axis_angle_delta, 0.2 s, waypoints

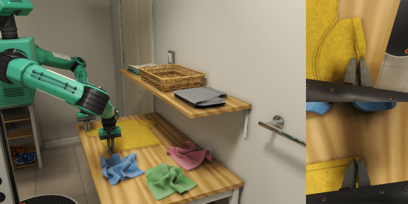R 468 -186 14, 1 0 -100, -100 1 -1, 6. L 380 131 14, -1 0 -100, -100 0 1, 6. Base. Camera 257 -1474 679, 32 90 -30, 94 -34 -2

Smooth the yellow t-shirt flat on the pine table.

right position: 0.3 0.0 -0.3; rotation: 0.87 0.47 0.14 0.5; gripper: 0.7
left position: 0.3 0.0 -0.3; rotation: -0.64 -0.63 -0.45 0.8; gripper: 0.8
base: 0.0 0.0 0.0
